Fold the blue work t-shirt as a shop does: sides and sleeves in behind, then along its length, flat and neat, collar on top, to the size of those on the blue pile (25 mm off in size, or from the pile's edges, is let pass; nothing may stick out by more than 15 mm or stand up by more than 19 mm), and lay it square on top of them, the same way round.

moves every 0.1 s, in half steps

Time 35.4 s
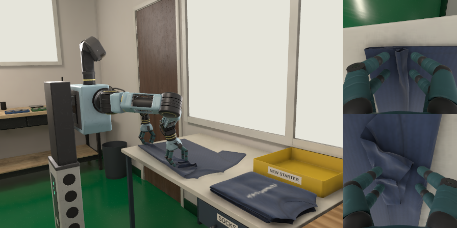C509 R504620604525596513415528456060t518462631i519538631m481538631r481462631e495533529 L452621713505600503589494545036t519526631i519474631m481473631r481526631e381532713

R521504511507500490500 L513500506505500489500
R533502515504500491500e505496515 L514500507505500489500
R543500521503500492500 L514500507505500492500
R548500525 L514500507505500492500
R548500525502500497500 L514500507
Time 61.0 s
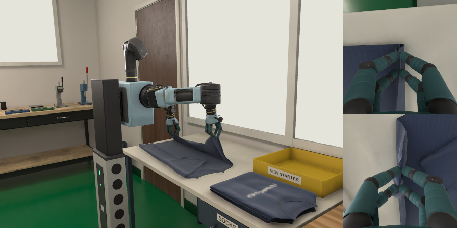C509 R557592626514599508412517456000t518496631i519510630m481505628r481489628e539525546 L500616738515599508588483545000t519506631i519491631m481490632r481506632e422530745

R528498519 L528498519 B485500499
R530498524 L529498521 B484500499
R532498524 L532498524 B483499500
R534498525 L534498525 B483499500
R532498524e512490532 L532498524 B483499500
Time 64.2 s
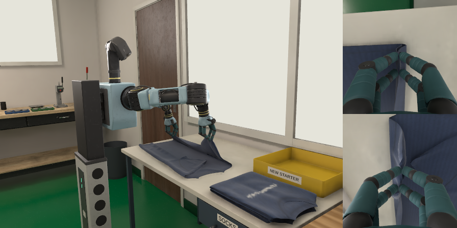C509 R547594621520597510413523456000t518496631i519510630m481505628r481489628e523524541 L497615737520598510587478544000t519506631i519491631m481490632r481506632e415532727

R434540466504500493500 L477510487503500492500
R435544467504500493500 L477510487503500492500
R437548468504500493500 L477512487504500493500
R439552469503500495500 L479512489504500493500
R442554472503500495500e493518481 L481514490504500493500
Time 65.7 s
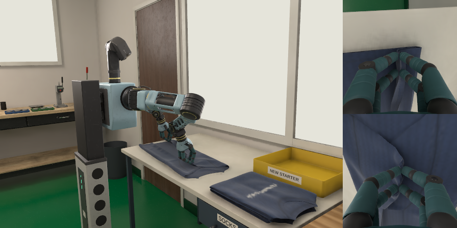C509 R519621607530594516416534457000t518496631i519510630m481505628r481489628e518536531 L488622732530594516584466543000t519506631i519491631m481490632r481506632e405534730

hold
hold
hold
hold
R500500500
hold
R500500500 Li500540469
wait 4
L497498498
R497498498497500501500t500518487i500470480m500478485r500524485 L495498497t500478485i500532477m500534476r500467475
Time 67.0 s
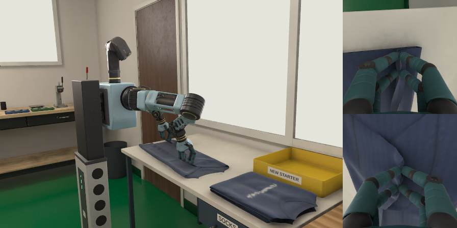C509 R519621607530594516416534457000t518496631i519510630m481505628r481489628e518536531 L488622732530594515584466543000t519506631i519491631m481490632r481506632e405534730

R497496498t500495498i500495496m500502499r500502498 L492498497501500498500t500498496i500510493m500511492r500491492
R495496497498500503500t500478501i500519501m500525504r500481503 L491496496t500517500i500488500m500488499r500515499
R494496498498500503500t500471501i500526501m500530503r500476503 Lt500520500i500482500m500483499r500521499
R495496497498500503500t500473501i500527502m500529503r500475503 L492496495t500521500i500479501m500480500r500523500
R497496498498500503500t500487500i500514501m500515501r500487501 L493498496t500510500i500488501m500489501r500513501
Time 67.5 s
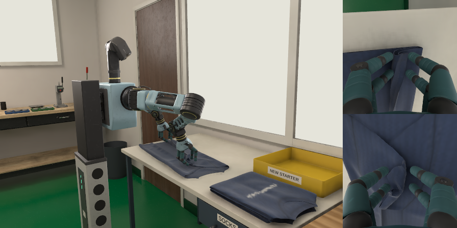C509 R519621606528595514416532457045t518469631i519529631m481530631r481470631e518535531 L487622731531594516584465543031t519525631i519477631m481477631r481523631e403533730

R497496498498500503500m500505500r500496500 L493498496t500502500i500496500r500504500
R497496498498500503500t500501500 L492498497
R495496497498500503500 L491496496i500501500m500501500r500499500
R495496497498500503500 L491496496
R495496497498500503500 L492496495
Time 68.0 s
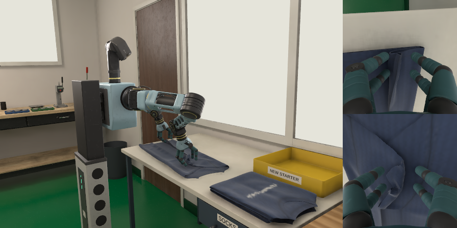C509 R518620606526596513415529456053t518466631i519535631m481534631r481466631e518535531 L486622731531594516584465543037t519527631i519473631m481473631r481527631e402533731

R497496498498500503500 L493498496
R497496498499500504500i500499500 L493498496
hold
R498498499499500502500
hold
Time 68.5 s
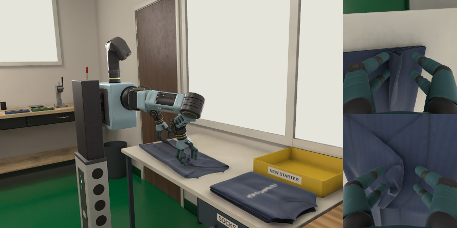C509 R518620606524596512414527456052t518466631i519534631m481534631r481466631e518535531 L485621730531594516584465543037t519527631i519474631m481473631r481527631e401533731

hold
hold
hold
R510498507496500509500 L498496499496500507500
R522496514491500521500e515484524 L500496500492500516500
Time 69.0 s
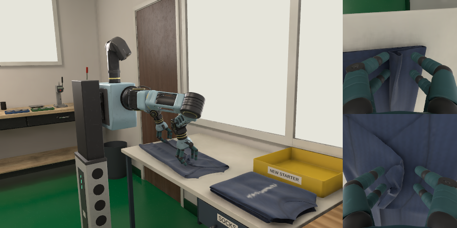C509 R518620606522597510414524456052t518466631i519534631m481534631r481466631e518535531 L485621730529594515584467543037t519527631i519474631m481473631r481527631e401533731

R529494521487500527500e521482540 L500494500489500521500
R529494521486500529500e522482543 L503496499486502525500
R524494518487500527500 L501498498487500523500
R517496514488502526500 L499498497489500524500
R508498510488502526500 L498498496490500522500e540496490
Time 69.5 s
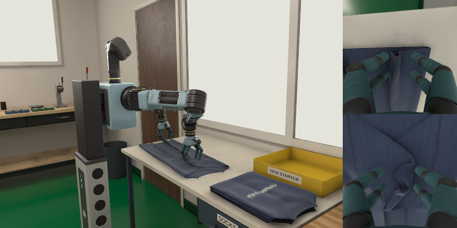C509 R523619610503600501411503455052t518466631i519534631m481534631r481466631e522532539 L485621730514599507588485545037t519527631i519474631m481474631r481527631e408533730

R503502507488500526500 L499498497490500522500
R502506504488500526500 L499498497489500521500
R502510504489500524500 L499498497490500519500
R501510503490500522500 L497498498490500519500
R499508502490500519500 L495498497491500518500
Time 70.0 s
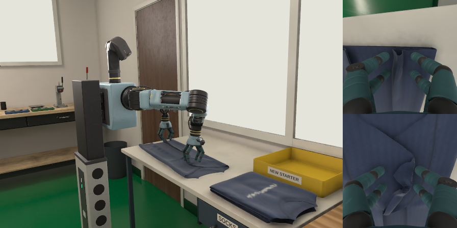C509 R523621611485599493412484455052t518466631i519534631m481534631r481466631e524532545 L484621730499600499589501546037t519527631i519474631m481474631r481527631e415533728

R494504498492500516500 L492498495491500518500
R491500496494500513500 L488498492491500518500
R482498491495500511500 L484500492491500518500
R475498486495500511500 L482500491492500516500
R468498484495500508500 L481500490492500516500
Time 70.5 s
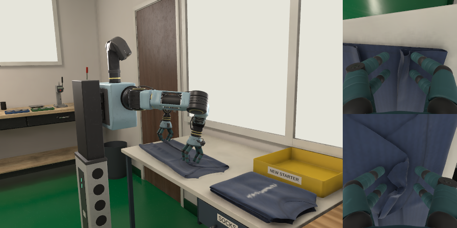C509 R521621609476596488414474456052t518466631i519534631m481534631r481466631e525534548 L482621728487599493588515545037t519527631i519474631m481474631r481527631e419534726

R463498480495500508500 L482498491493500514500
R461500479496500507500 L482500491493500514500
R459500478498500506500 L482500491494500513500
R458498480498500506500 L482500491494500513500
R458498480 L482500491494500513500
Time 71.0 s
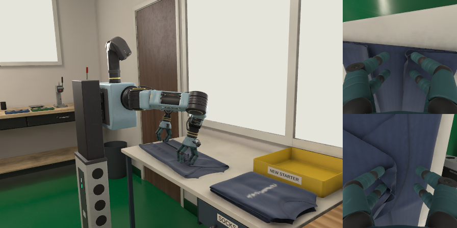C509 R513621605472595486415469457052t518466631i519534631m481534631r481466631e524534545 L478621726478597488586525544037t519527631i519474631m481474631r481527631e421535725

R458498477498500503500 L482500491494500513500
R456498476 L482502491494502513500
R454498475498500503500 L481502490495502511500
R453498474 L481500490496500509500
R454498475 L479500489497500508500
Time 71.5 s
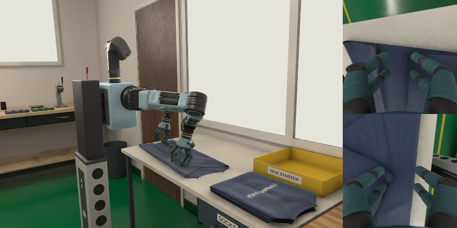C509 R504621600471595485416467457052t518466631i519534631m481534631r481466631e523534540 L475622725470594485584534543037t519527631i519474631m481474631r481527631e422536724

R454498475499500502500 L474498488
R458498477 L473500487497500505500
R462498478499500502500 L471498486
R467498481 L474500488498500503500
R473496482e497494491 L479498489
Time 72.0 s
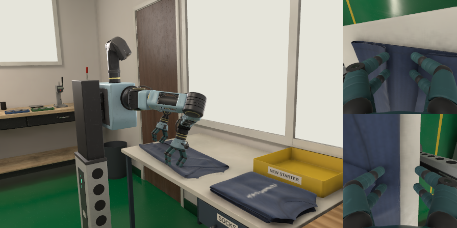C509 R497620596470594485416467458052t518466631i519534631m481534631r481466631e521535536 L470621722468593483583536542037t519527631i519474631m481474631r481527631e419536726

R479492484 L484494492
R484484485501500498500 L489484491501500498500
R487472484502500497500 L492472490502500494500
R489462483504500493500 L493458488505500489500
R492452483505500489500 L495446485507500486500e464462515
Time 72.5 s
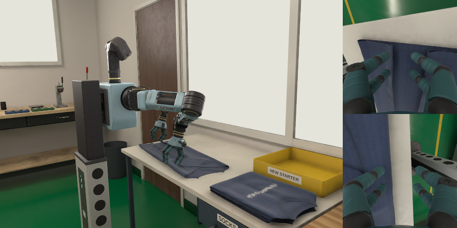C509 R494616593472595486415469457052t518466631i519534631m481534631r481466631e519533532 L468617720471594485584533543037t519527631i519474631m481474631r481527631e415533727

R494450484505500489500 L497442486508500484500
R496462488 L498456489
L500474493503500492500
R498494499501500498500
hold
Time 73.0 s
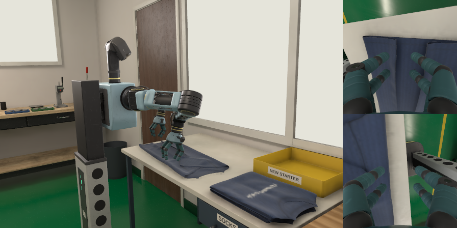C509 R494610591477597488414474457052t518466631i519534631m481534631r481466631e516531526 L469610719477597488586525543037t519527631i519474631m481474631r481527631e410528729

hold
hold
B499498502
B497492506
B494483513
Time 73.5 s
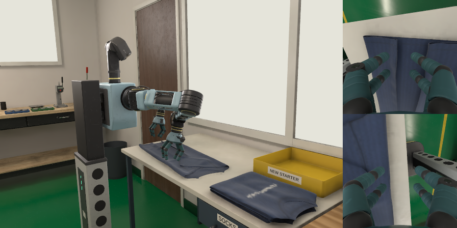C509 R494610591477597488414474456052t518466631i519534631m481534631r481466631e516531526 L468611718478597487586526544037t519527631i519474631m481474631r481527631e409528728

B491473520
L500496493 B489464527
R500500493500500500500 B486455533
R501500496 B484448538
B482442543
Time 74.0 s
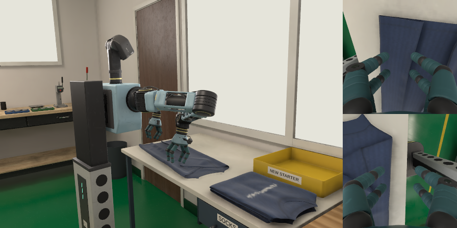C509 R502610578478597486420474446052t518466631i519534631m481534631r481466631e530531517 L461610702479597485580525554037t519527631i519474631m481474631r481527631e403528708

B481437547
B480433550
B480431551
B480430552
B480431552
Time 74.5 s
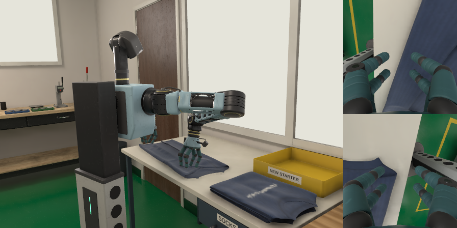C509 R517610561481597482431474433052t518466631i519534631m481534631r481466631e555531506 L455610675482597482569525567037t519527631i519474631m481474631r481527631e397528671

B480432550
B480435548
B481440545
B483446541
B486452535
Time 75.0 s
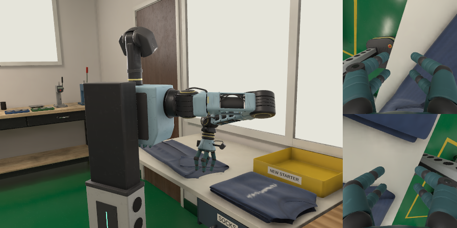C509 R534610547484597479442474422052t518466631i519534631m481534631r481466631e580531500 L454610650485597479558525578037t519527631i519474631m481474631r481527631e396528636

B488460529
B490469523
B493478517
B496488510
hold
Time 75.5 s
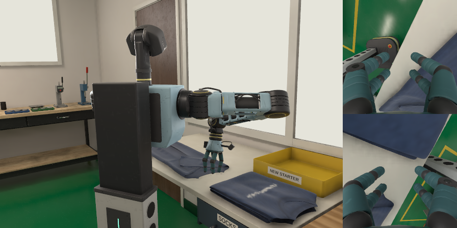C509 R541610543486597478448474419052t518466631i519534631m481534631r481466631e593531499 L455610640486597478552525581037t519527631i519474631m481474631r481527631e399528620

hold
hold
hold
hold
hold
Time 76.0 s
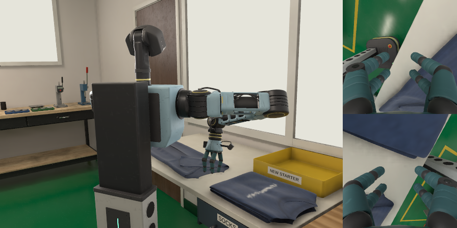C509 R541610543486597478448474419052t518466631i519534631m481534631r481466631e592531499 L454610640487597478553525581037t519527631i519474631m481474631r481527631e398528620

hold
hold
R504500512502494499500t500501500i500499500m500499500r500501500 L513500485502494499500t500505500i500494500m500495500r500505500
R507500523504486500500 L527500469504486500500t500507500i500493500m500493500r500507500
R511500537506478499500 L541500453506478499500
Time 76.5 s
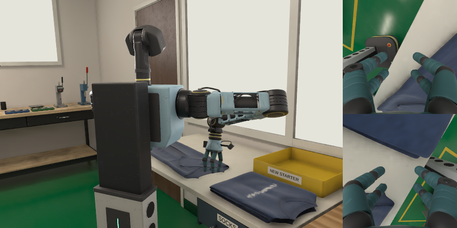C509 R541610546487597479451475417051t518467631i519534631m481534631r481466631e592531500 L457611638487597479549524584046t519531631i519469631m481469631r481531631e399528620

R516502546506474499500 L549500442506474499500
R517502552508470498500 L557502434506472499500
R519502557509468500500 L562502427506468499500
R520502564511466499500 L568502422509466500500
R522502567511464499500 L573502417509462500500
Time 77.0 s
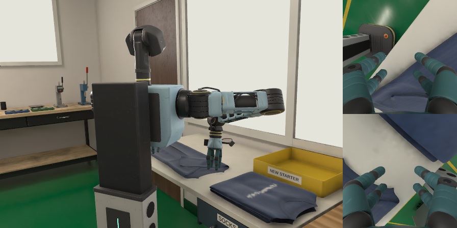C509 R545611557491598481470480407051t518467631i519533631m481534631r481466631e592530508 L469611625491598482530519593050t519533631i519467631m481467631r481533631e403528621

R524502571511462499500 L575502414511462499500e555492508
R525502573513460498500e493492548 L578502410510460497500
R526502574513460500500e491494549 L579502407510458497500
R524502575513458500500e490492547 L581502406510458497500
R524502575513458498500 L581502406510458497500
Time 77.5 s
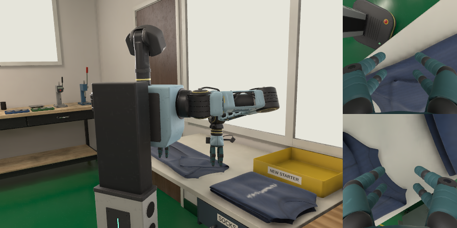C509 R550612572496599487497487401051t518467631i519533631m481534631r481467631e591529518 L485612607496599488503512599050t519533631i519467631m481467631r481533631e416526622

R524502575513458498500 L581502406510458497500
R525502573513460498500 L580502409510460497500
R524502571513462498500 L576502411508460498500
R522502567511462499500 L572502415508462498500
R520502564511464499500 L570502421508464498500
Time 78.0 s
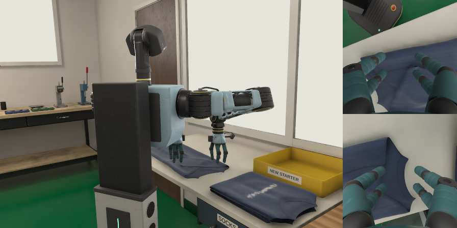C509 R556612587499600493525494403051t518467631i519533631m481534631r481467631e588530526 L502612590499600495475505597050t519533631i519467631m481467631r481533631e435527620

R519502560511466499500 L564502426508466498500
R519500556511470499500 L559502430508470498500
R517500547509474500500 L552502439508472498500
R513500540508478498500 L543500447505476497500
R507500528506484499500 L528500466504484498500
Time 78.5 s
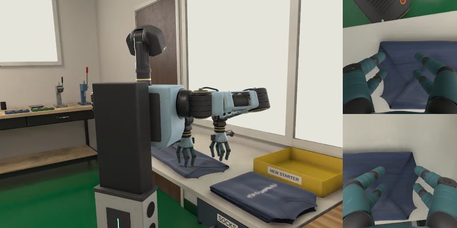C509 R559613598499600499543499410051t518467631i519533631m481534631r481467631e586531531 L513613577499600500456500590050t519533631i519467631m481467631r481533631e451529614

L513500480
hold
R498498501
L497498499
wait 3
R496498500 L496500502
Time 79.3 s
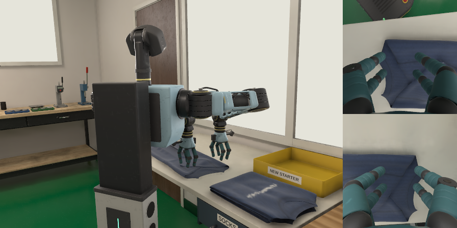C509 R560613599500600500546500411051t518467631i519533631m481534631r481467631e586531532 L514613576500600500455500589050t519533631i519467631m481467631r481533631e453529612

hold
hold
hold
hold
R496500497 L497502499
R498506496 L497506499
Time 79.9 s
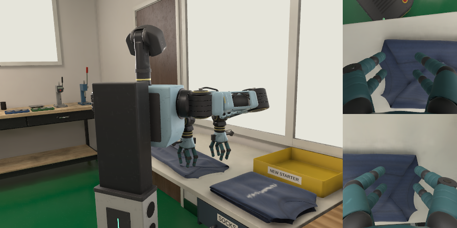C509 R559613599500600500546500411051t518467631i519533631m481534631r481467631e585531532 L514613576500600500455500589050t519533631i519467631m481467631r481533631e453529613

R498510496 L499510498
R498514496 L498512496
R497514499 L498514496
R497514499 L496514497
R497514499 L496514497
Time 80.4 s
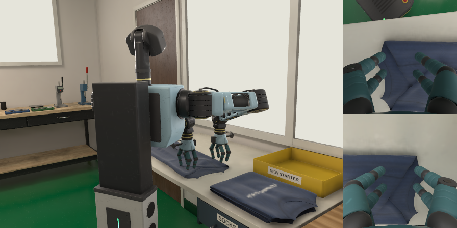C509 R559616599500600500545500411051t518467631i519533631m481534631r481467631e585532532 L514616576500600500455500589050t519533631i519467631m481467631r481533631e454531612

R498514496 L496514497
R498514496 L496514497
R498514496 L496514497
R498514496 L496514497
R496514497e495500512 L496514497
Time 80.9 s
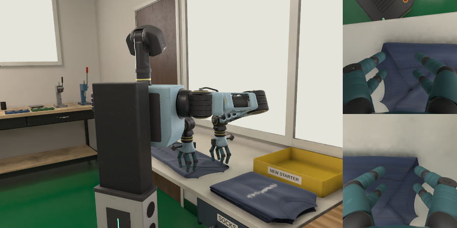C509 R560619599500600500546500411051t518467631i519533631m481534631r481467631e585534533 L514619576500600500455500589050t519533631i519467631m481467631r481533631e454533612

R496514497e495500512 L498514496
R499512498e495504509 L498514496
R499512498 L498514496
R499514498 L496514497
R498514496 L496514497
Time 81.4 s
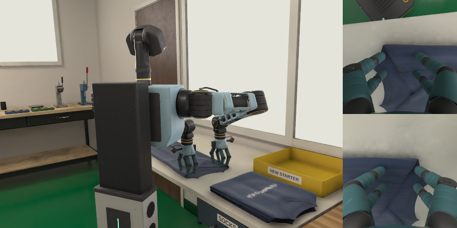C509 R560622598500600500546500411051t518467631i519533631m481534631r481467631e585534534 L514622575500600500455500589050t519533631i519467631m481467631r481533631e455534611

R498512496 L497512499
R497510499 L497510499
R497508499 L497508499
R497508499 L497508499
R497506499 L497508499
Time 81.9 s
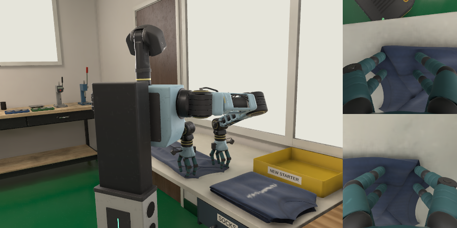C509 R560624598500600500546500411051t518467631i519533631m481534631r481467631e584535534 L514624575500600500455500589050t519533631i519467631m481467631r481533631e455535611

R497506499 L497508499
R497506499 L497508499
R497508499 L497508499
R499508498 L497508499
R499508498 L497508499
